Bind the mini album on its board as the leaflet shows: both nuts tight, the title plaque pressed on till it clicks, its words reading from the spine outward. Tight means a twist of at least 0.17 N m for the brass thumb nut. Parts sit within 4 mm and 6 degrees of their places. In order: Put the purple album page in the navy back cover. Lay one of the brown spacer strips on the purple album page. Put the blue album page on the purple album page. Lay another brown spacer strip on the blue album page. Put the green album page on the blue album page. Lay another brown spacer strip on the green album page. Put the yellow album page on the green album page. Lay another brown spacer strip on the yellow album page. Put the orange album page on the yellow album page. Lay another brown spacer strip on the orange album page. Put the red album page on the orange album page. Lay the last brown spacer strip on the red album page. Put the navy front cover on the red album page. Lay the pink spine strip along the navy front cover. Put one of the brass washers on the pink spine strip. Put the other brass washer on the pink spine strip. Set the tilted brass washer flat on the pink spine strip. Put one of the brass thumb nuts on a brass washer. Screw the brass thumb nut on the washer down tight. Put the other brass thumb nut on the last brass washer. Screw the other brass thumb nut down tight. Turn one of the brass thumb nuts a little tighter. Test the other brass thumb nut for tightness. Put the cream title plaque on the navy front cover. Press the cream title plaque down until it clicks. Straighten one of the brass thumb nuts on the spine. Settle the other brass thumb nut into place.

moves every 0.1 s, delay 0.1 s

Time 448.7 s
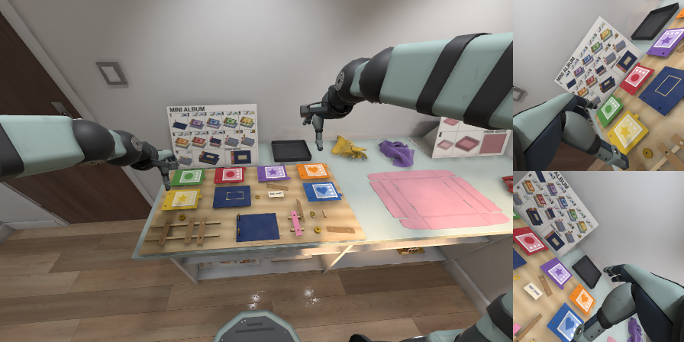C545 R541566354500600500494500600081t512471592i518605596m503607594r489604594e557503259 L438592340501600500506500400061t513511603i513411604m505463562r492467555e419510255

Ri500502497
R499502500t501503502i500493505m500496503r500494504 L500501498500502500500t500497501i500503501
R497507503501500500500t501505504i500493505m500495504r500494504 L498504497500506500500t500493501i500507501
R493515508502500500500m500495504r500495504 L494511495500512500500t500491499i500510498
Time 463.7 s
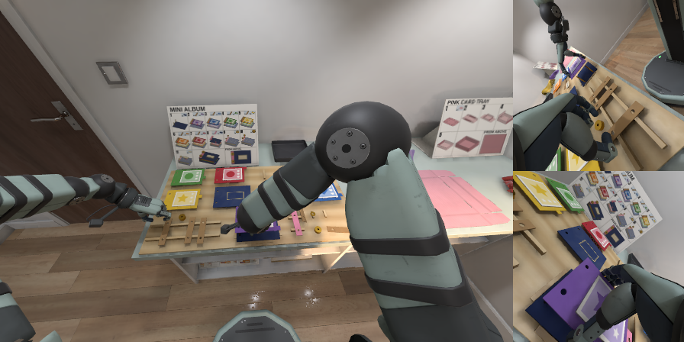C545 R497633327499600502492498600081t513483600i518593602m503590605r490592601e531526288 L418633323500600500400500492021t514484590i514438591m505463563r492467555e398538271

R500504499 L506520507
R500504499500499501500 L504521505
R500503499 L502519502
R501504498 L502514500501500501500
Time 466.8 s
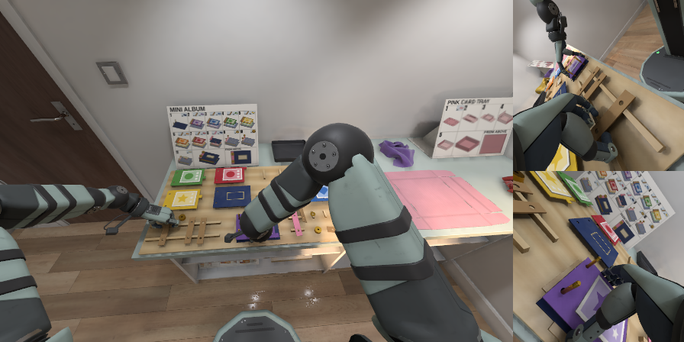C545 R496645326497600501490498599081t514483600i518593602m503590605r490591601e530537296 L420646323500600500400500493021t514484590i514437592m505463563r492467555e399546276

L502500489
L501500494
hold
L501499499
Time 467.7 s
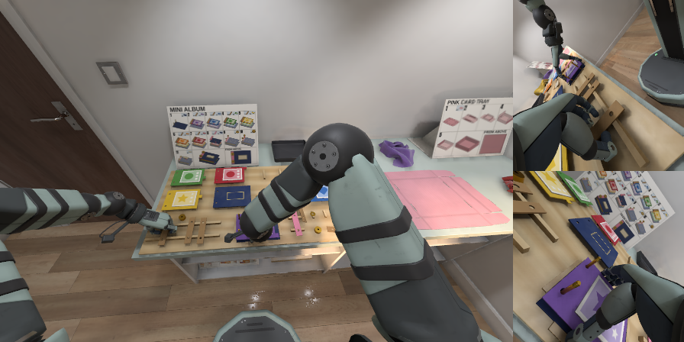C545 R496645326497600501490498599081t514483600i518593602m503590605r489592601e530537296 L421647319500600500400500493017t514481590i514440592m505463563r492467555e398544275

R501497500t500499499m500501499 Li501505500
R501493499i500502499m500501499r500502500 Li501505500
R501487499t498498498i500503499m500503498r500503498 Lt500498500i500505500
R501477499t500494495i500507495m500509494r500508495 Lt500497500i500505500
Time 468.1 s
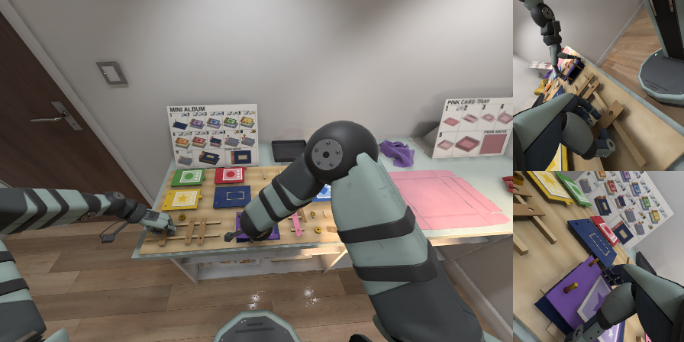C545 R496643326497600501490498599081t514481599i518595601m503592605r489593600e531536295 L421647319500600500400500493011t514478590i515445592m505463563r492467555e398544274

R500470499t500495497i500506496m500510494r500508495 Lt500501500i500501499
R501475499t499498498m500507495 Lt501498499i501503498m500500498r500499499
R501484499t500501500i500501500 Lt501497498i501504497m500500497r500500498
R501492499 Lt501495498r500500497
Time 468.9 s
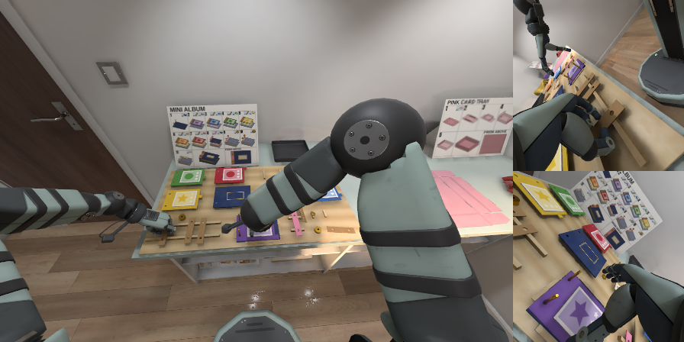C545 R496631326497600501490498599081t513477596i518601597m503602598r489602595e536526291 L420646319500600500400500493009t515477591i515447592m505463558r492466552e398544275

hold
R500500500 Lm500500497r500500498
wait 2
Lt499496498m500499498r500499498
hold
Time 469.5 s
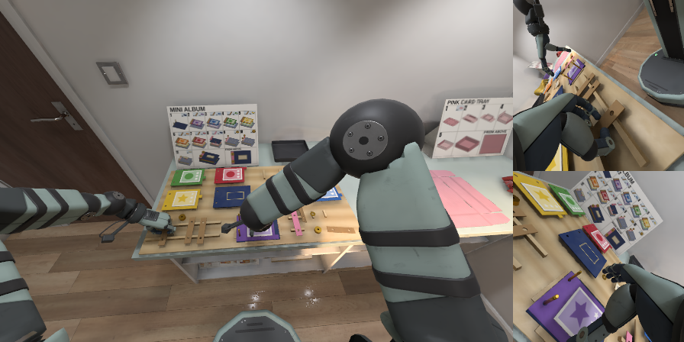C545 R496631326497600501490498599081t513477596i518601597m503602598r489602595e535526291 L420646319500600500400500493010t515477591i515447592m505463554r492466548e398544275

hold
R506499502t500499499i500501499m500501499r500501499 L501495499
R513500506 L501489499r500499499
R524500512 L502478500
R535501517 L506471499
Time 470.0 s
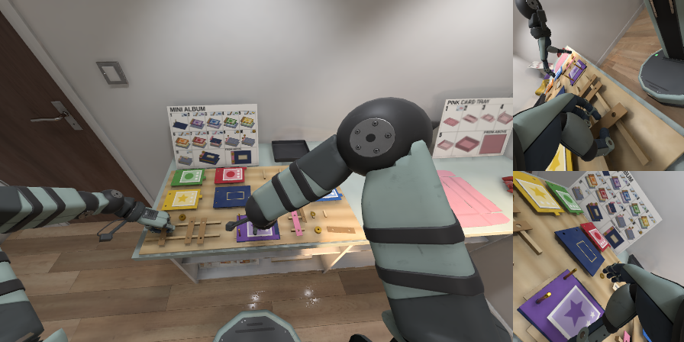C545 R499631328497600501490498599081t512477596i518601596m503602597r489602594e538526291 L421644319500600500400500493010t514477591i515447592m505462553r492465547e398542274

R542501521t501499500 L518473500
R547501524501501499500 L532481502499500500500
R548502525 L544490503
R547502525 L551497503498500500500
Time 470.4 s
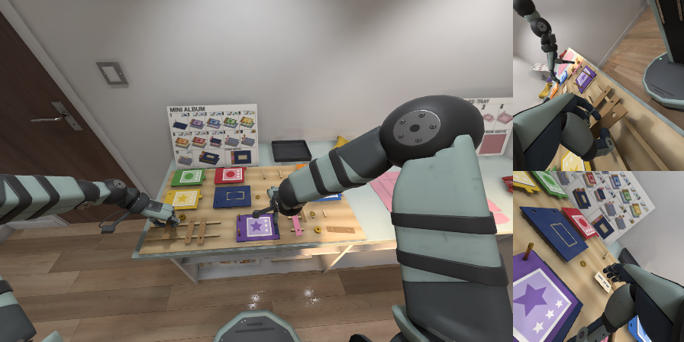C545 R518632339498600502491498600081t513476596i518602596m503602597r489603594e553527294 L430633320500600499400500493010t514477591i515447592m505462553r492465547e401534271

R547501525 L554500504
R548501525 L555501504499500499500e519503519
R547501524501501499500 L555501503498500499500e520505519
R547501524 L554500503498500500500e524504520
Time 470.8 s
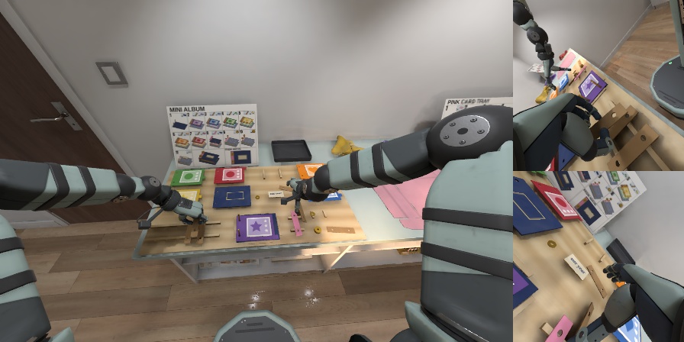C545 R539633350498600502491498600081t513476596i518602596m503602597r489603594e571529294 L454634321500600496400500493010t514477591i515447592m505462553r492465547e409533278

R546501524 L553500503e526505520
R545502523 L551500503499500500500
R538501520 L543500502
R530500515500501499500 L533500502499500499500
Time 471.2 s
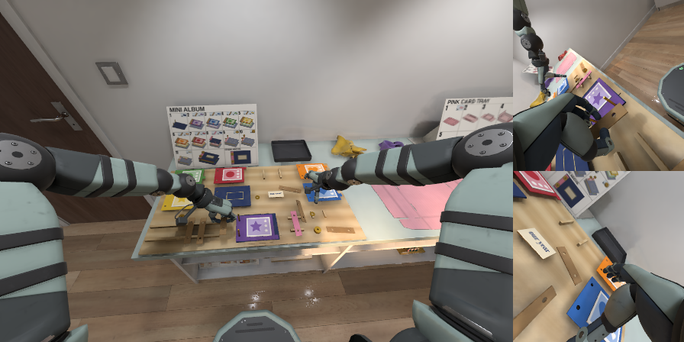C545 R559634361499600502492498600081t513476596i518602596m503602597r489603594e583534292 L476634323500600493400499493010t514477591i515447592m505462553r492465547e420535286

R520500510 L523500501
R512499507 L514500500
R508499504501500500500e506506500 L508499500
R505499502 L505499500
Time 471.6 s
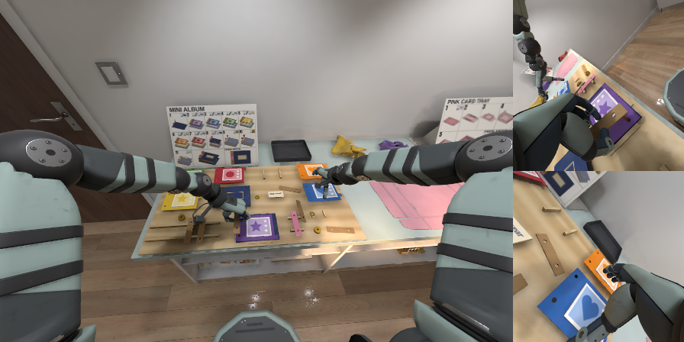C545 R567634366500600502492498600081t513476596i518602596m503602597r489603594e587537292 L486634323501600492400500493010t514477591i515447592m505462553r492465547e427536290

R503499501 L504499499
R502499500 L502500499
hold
R500499499 L500499499
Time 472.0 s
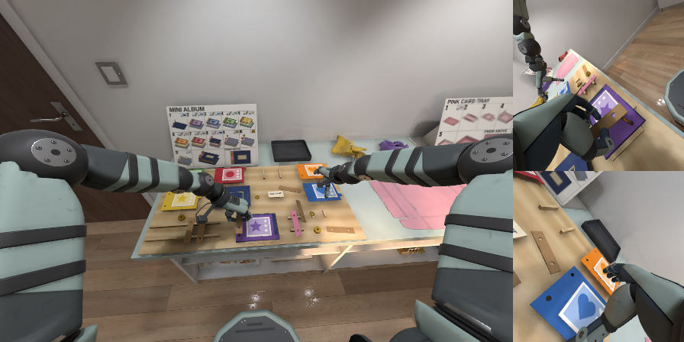C545 R568634366499600503492497600081t513476596i518602596m503602597r489603594e588538292 L487634324501600492400500493010t514477591i515447592m505462553r492465547e428536290

hold
R500499499 L500499499
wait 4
R498499499 L499500499
R498499498 L498500499
hold
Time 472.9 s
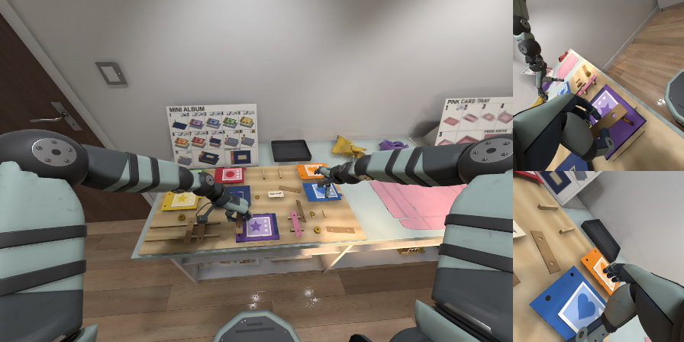C545 R568634367499600503492497600081t513476596i518602596m503602597r489603594e588538292 L488634324501600493400500493010t514477591i515447592m505462553r492465547e428536291

hold
hold
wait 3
R499505499 L499500498498500500500
R499512499 L498500498497499500500
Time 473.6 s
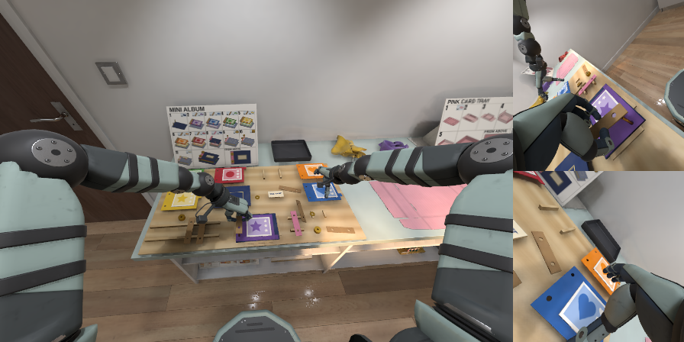C545 R568634366499600503492497600081t513476596i518602596m503602597r489603594e588538292 L487634324501600492400500493010t514477591i515447592m505462553r492465547e428536290

R498519499499500499500 L498500498495498499500
R498522499 L497500497493497499500
R499519499 L497500497494498499500
R500514499 L498500498496499499500
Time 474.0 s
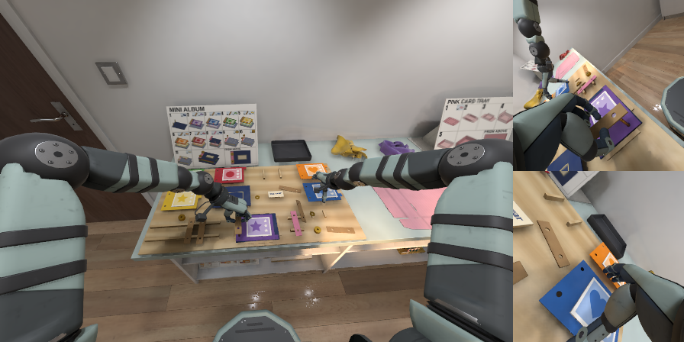C545 R568643366500600501492499600081t513476596i518602596m503602597r489603594e587542295 L487635323502599484401500490010t514477591i515447592m505462553r492465547e427538291

R499507499 L500501498498499500500
L500502499499499500500
L499505499
L499507499
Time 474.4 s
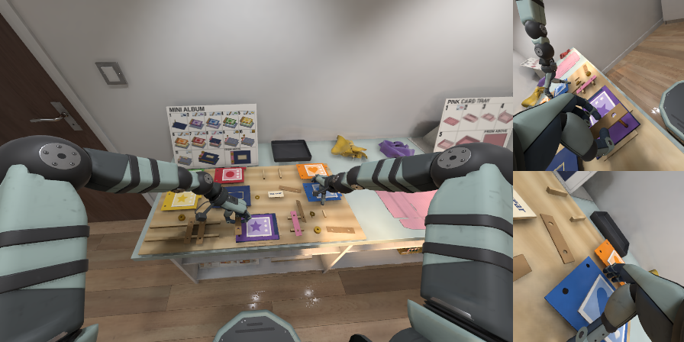C545 R568646366500600502492498600081t513476596i518602596m503602597r489603594e586545297 L486635322503598481401501489010t514477591i515447592m505462553r492465547e426539292

R500499499 L499510499
L500512499
L500517498
L499520499
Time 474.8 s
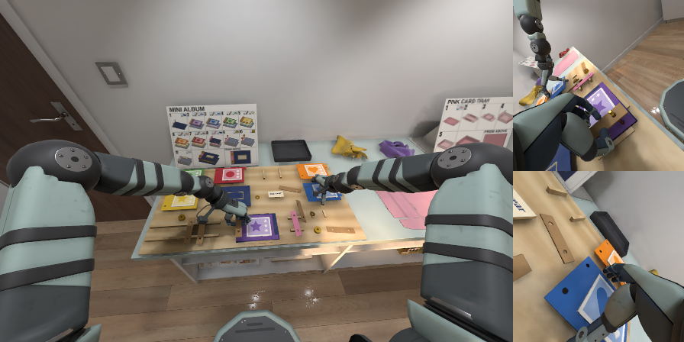C545 R568646366500600502492498600081t513476596i518602596m503602597r489603594e587545297 L487641322503598481401501489010t514477591i515447592m505462553r492465547e427542293

L499516499
L499511499t501496498i500505499r500499500
Li500505498r500499501
L500501499t501497498i500504499m500500501r500500501
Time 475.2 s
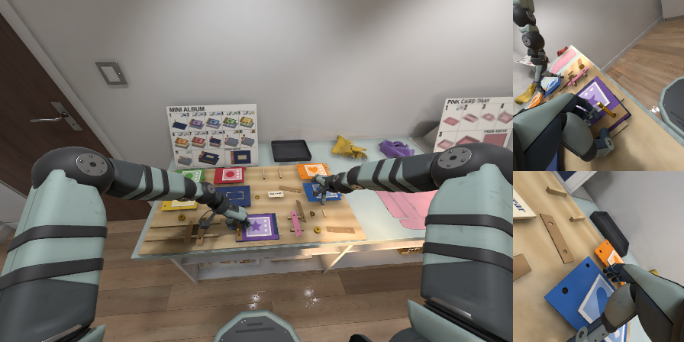C545 R568646366500600502492498600081t513476596i518602596m503602597r489603594e587545297 L486647322503598481401501489010t514477591i515447593m505462553r492464546e428547296

Li501504498r500500502
Lm500500502r500501502
Rt500502501i500499501m500499501r500499501 Lt501498499i501503499r500500501
Rt500505503i500496503m500496503r500496503 Lt500499500i500501500m500500499r500500499
Ri500495503 L499499499t500501500i499500500m500500499
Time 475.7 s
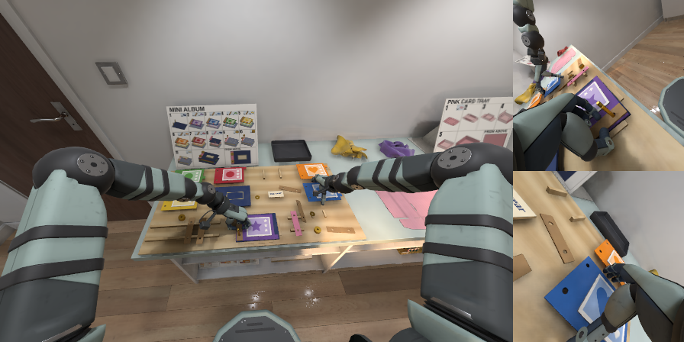C545 R568646366500600502492498600081t513476596i518602596m503602597r489603594e587545297 L487647322503598481401501489010t514477591i515447593m505462554r492464548e428547296

Ri500495503m500496503r500495503 L499498499i500499500
Rt500502501i500495503m500496503r500495503 L500497499t500502500
Rm500495503r500495503 L500492499i500498500
Rt500502501i500496503m500495503r500496503 L499486499t499504500i499496500
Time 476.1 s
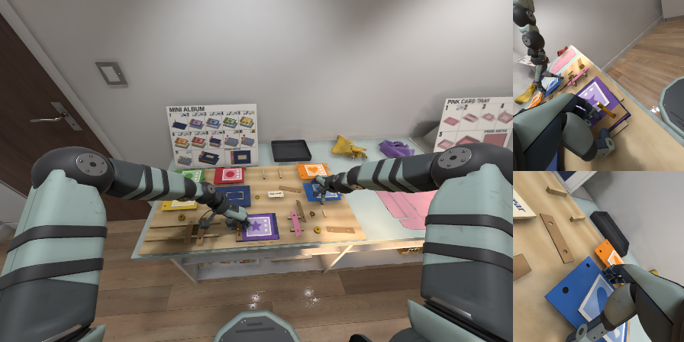C545 R568646366500600502492498600081t513481599i518596600m503598601r489597598e587545297 L487647322503598481401501489011t514478591i515446593m505462554r492464547e428547296

Ri500501500m500495503r500496503 L499476499t499506500i499492499m500501502r500500501
Rt500498499i500501499m500495503r500495502 L500470499t499504500i499494499m500501505r500501505
Rm500495502r500494502 L500474499t500502500m500500505r500502507
Rm500494501r500499500 L500482498m500500505
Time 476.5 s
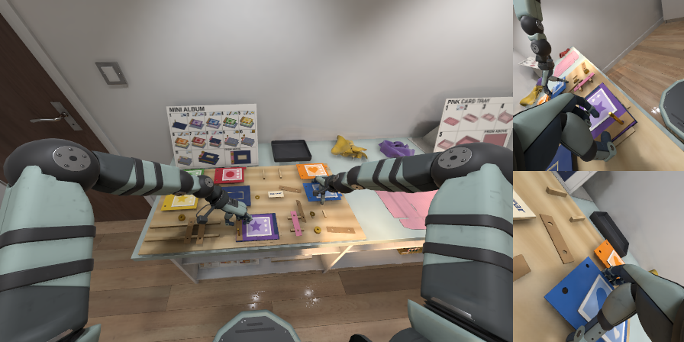C545 R568646366500600502492498600081t513482599i518596601m503593604r489593601e587545297 L487637322503598481401501489019t513483591i514439592m505463555r492465548e427540292

Rm500493501 L500491499m500500504r500501504
hold
Rm500501500 Lt500499500m500500502
Rt500504502i500498501m500499500 L499500499
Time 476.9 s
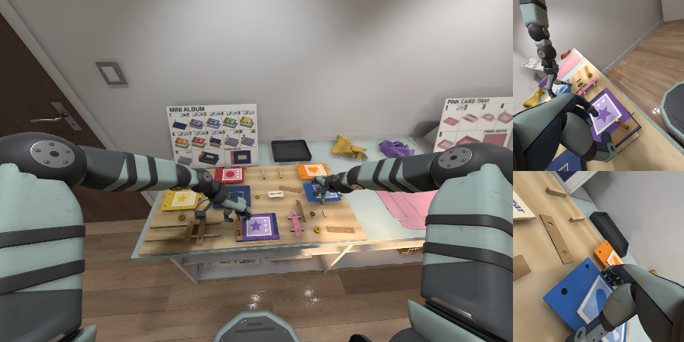C545 R568646367500600502492498600081t513479598i518596600m503590605r489592601e587545297 L487633322503598481401501489020t513483591i514439592m505463561r492467555e427537291

Rt500508503i500496501m500498500r500499500 Lm500500501
Ri500496502
Ri500496501m500495501r500498501
hold
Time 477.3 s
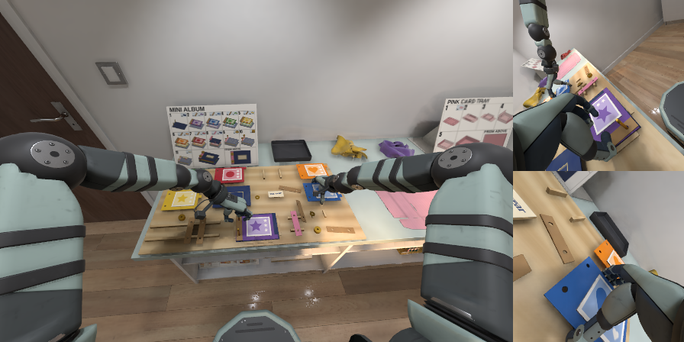C545 R568646366500600502492498600081t514484600i518594601m503591604r489592601e587545297 L486633322503598481401501489019t513482591i514439592m505463562r492467555e427538291

Rt498503501
Rr501497501
Ri500497502r501496501
R500499499 L499499499
R500495499 L494499499501500500500
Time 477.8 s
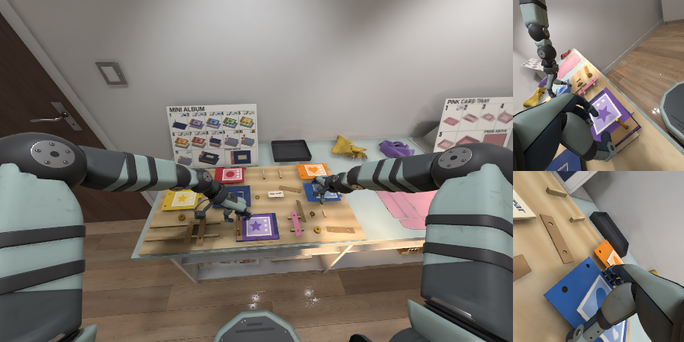C545 R568646366500600502492498600081t513484600i518594601m503591604r489592601e587545297 L486633322503598481401501489019t513482591i514439592m505463562r492467555e427538291

R499488499 L486500500502501500500
R498477499 L474500500503501500500
R496468497 L461500500505501500500
R486469491 L452501500506501501500e474498487
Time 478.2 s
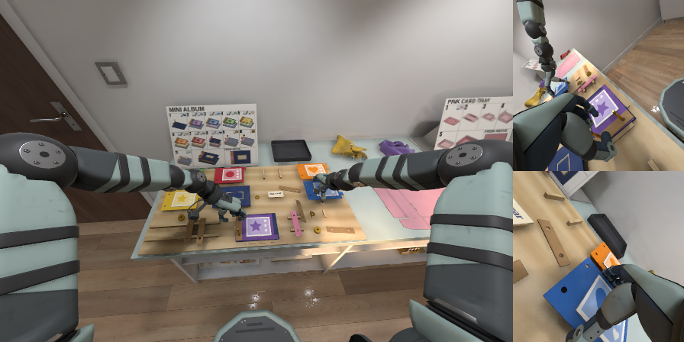C545 R568643366500600502492498600081t513483600i518594601m503590605r490591601e587541295 L482633322503598483401501490019t513482591i514439592m505463562r492467555e423537289

R473477484t498503501r500498501 L447501500506501501500e473499485
R462488479 L447502500506501501500
R454496475 L450502501506501501500
R451500473t498503501r500496501e475492506 L460501500505501501500
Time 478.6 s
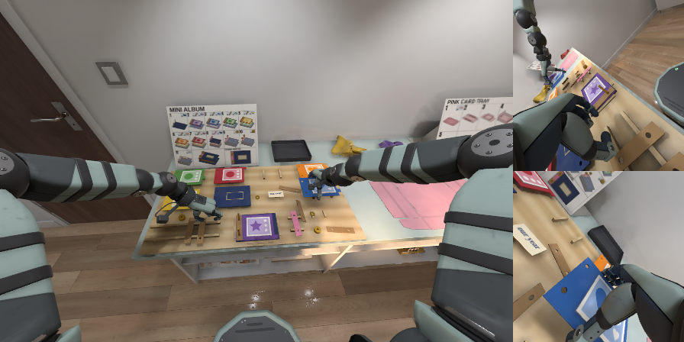C545 R558632361500600502492498600081t513483600i518594601m503590605r489592601e583533292 L458634324501600493400501491019t513482591i514439592m505463562r492467555e412535282

R452501473 L470500500503501500500
R453501472500500501500 L480500500502500500500
R452500472 L488500500502500501500
R452500472 L493499499
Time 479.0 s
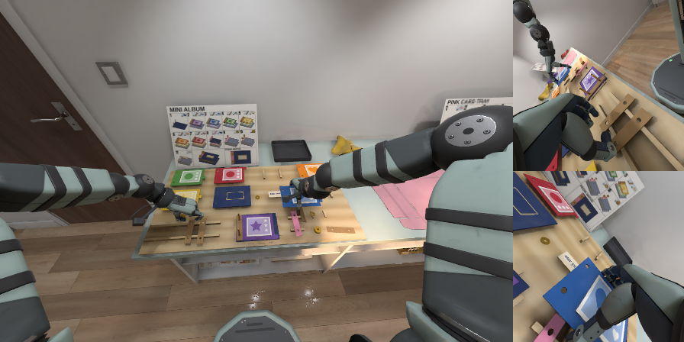C545 R536632349500600502492498600081t513483600i518594602m503590605r489591602e571529294 L444634324501600498400501492019t513482591i514439592m505463562r492467555e407536278

R452501472 L495499499
R453501473 L497500499
R454500474 L499500499
R460500476 L500499499
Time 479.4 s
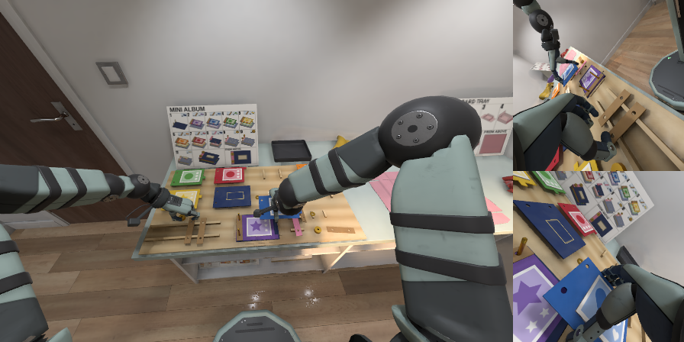C545 R515632337500600502492498600081t513483600i518593602m503590605r489591602e551527294 L442634325500600500400500492019t513482591i514439592m505463562r492467555e406535277

R468500480 L500499499501500500500
R477500486r500498501
R485499491m501495502
R491499494
